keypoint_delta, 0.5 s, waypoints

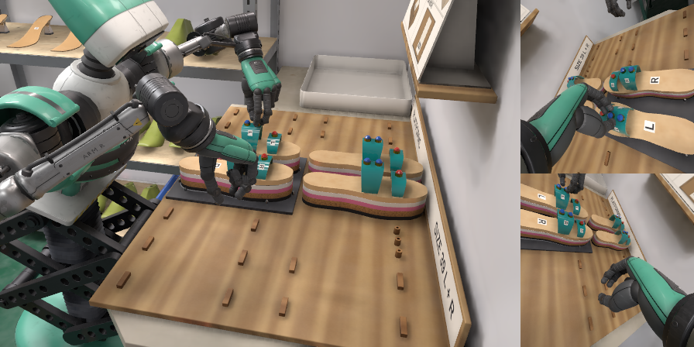R -53 411 629, 1 100 0, 79 0 61, 19, tips 15 30 124, 23 63 125, 6 64 125, -10 40 66, -21 39 60. L -9 434 993, -1 100 0, -47 0 88, 15, tips 15 -32 124, 23 -62 125, 6 -63 125, -10 -43 56, -22 -42 51. Base. Camera 581, 0 51 86, 100 0 0

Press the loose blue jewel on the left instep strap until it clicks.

R500500500496500497504500502t501500500i500499500r500500500l500500500 L510495483498501504502501496t500503500i501498500m500498499r500502508l501502507 B500500500
